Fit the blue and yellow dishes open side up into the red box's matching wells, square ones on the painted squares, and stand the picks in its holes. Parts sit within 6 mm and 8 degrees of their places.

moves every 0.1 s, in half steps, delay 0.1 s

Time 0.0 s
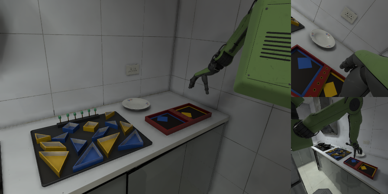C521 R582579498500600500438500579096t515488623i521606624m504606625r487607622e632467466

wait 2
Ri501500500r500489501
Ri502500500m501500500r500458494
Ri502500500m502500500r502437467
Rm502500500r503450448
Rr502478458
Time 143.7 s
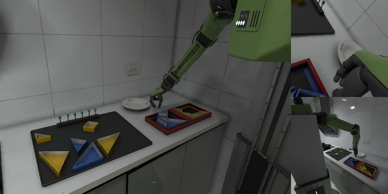C521 R521617515512599506409508540013t515533625i524561625m506561625r490540566e580506491

B500500578
B500500574
R500500500 B501500568
B501500561
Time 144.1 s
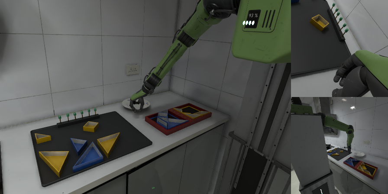C521 R490617493510599509402508517013t515533625i524561625m506561625r490540566e549506482

B500500554
B500500545
R503500501 B500500536
B500500525
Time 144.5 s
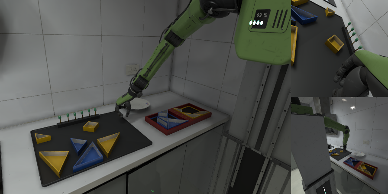C521 R476617479509599510400508504013t515533625i524561625m506561625r490540566e537506477

R501500502 B500500515
R502500504 B502500505
B509500501
B521500500
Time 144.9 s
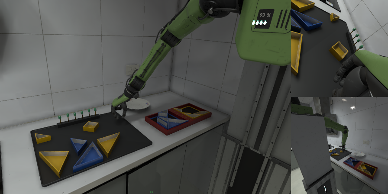C521 R472617475508599510400508501013t515533625i524561625m506561625r490540566e531506473

B534500502
B546500503
B556500504
B562500504
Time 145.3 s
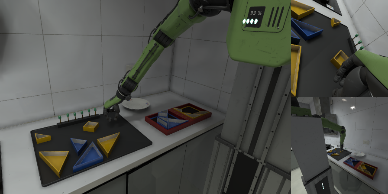C521 R457617463508599510400508500013t515533625i524561625m506561625r490540566e517506462

B565500504
B565500504
B563500503
B557500503
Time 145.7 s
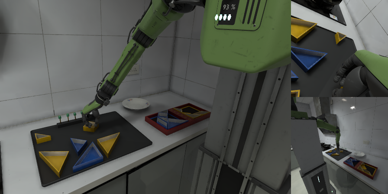C521 R438617448508599511400508500013t515533625i524561625m506561625r490540566e501506449

B549500502
B538500502
B526500501
B512500501
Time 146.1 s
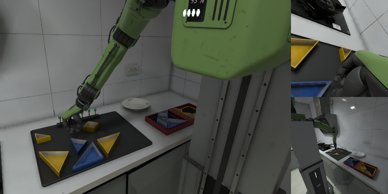C521 R421617434509599511400509499013t515533625i524561625m506561625r490540566e481506434

hold
hold
hold
hold
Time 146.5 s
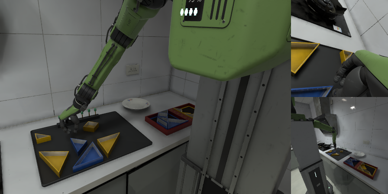C521 R421617434508599511400508499013t515533625i524561625m506561625r490540566e481506433

hold
hold
hold
R504500516504502500500
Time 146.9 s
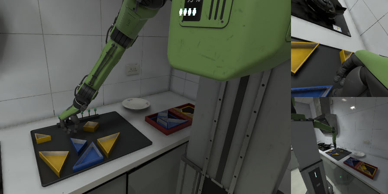C521 R421617434508599511400508499013t515533625i524561625m506561625r490540566e481506434

R504500534509504500500
R506502551511506499500
R507502563515508499500
R510500578518510500500
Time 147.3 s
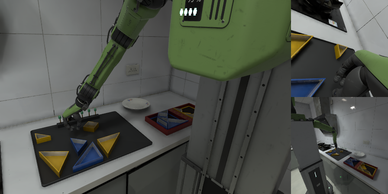C521 R422618444509598518400509504013t515533625i524561625m506561625r490540566e482507434

R510500587521512501500
R509500589522512500500
R508500583522512500500
R507500568519512502500
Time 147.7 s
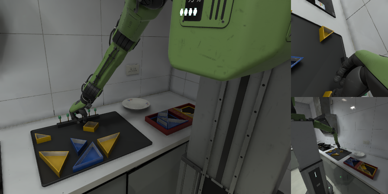C521 R424618461511595530401507512013t515533625i524561625m506561625r490540566e483509433

R505500549514510502500
R503500528509506500500
R501500511
hold
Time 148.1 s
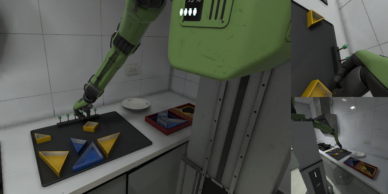C521 R425618470512592537402505518013t515533625i524561625m506561625r490540566e484512431

hold
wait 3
R498498496
hold
hold
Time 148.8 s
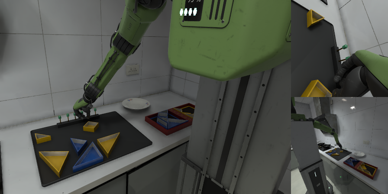C521 R425617469512592537402505518013t515533625i524561625m506561625r490540566e483513431

R501500502
hold
R499508503
R497520504501500502500
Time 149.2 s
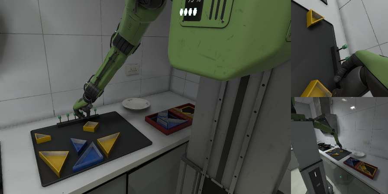C521 R425618470512592537402505518013t515533625i524561625m506561625r490540566e483513431

R499532503
R502536499
R502538499
R500536500501500502500
